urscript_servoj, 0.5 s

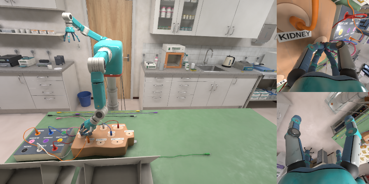R joints 104 45 -53 91 113 -115 -13, 398 -126 1448, -1 0 -100, 0 100 0, 126, tips 0 -73 123, 72 0 123, 0 72 123, -72 0 123. L joints -6 98 -87 86 76 43 -111, 129 688 960, 63 1 -78, 48 78 40, 3, tips 0 13 120, 5 0 122, 0 -3 121, -14 0 122. Torso joints 668. Base. Camera -155 1350 1625, -10 -88 -47, -99 9 5
servoj([1.8164, 0.7823, -0.9316, 1.5813, 1.9709, -2.0114, -0.2309]) # right
rq_move(0) # right
set_thumb([0.000, -0.073, 0.123]) # right
set_index([0.072, 0.000, 0.123]) # right
set_middle([0.000, 0.072, 0.123]) # right
set_ring([-0.072, 0.000, 0.123]) # right
servoj([-0.1078, 1.7103, -1.5165, 1.4945, 1.3319, 0.7536, -1.9381]) # left
rq_move(250) # left
set_thumb([0.000, 0.013, 0.120]) # left
set_index([0.005, 0.000, 0.122]) # left
set_middle([0.000, -0.003, 0.121]) # left
set_ring([-0.014, 0.000, 0.122]) # left
set_torso([0.668])
set_base([0.000, 0.000, 0.0000])

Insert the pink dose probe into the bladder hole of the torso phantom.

servoj([1.8223, 0.7703, -0.9358, 1.5692, 1.9680, -2.0128, -0.2307]) # right
servoj([-0.1050, 1.6376, -1.5146, 1.4154, 1.3132, 0.7455, -1.9189]) # left
rq_move(255) # left
set_thumb([0.000, -0.015, 0.097]) # left
set_index([-0.034, 0.000, 0.075]) # left
set_middle([0.000, 0.034, 0.076]) # left
set_ring([0.026, 0.000, 0.081]) # left
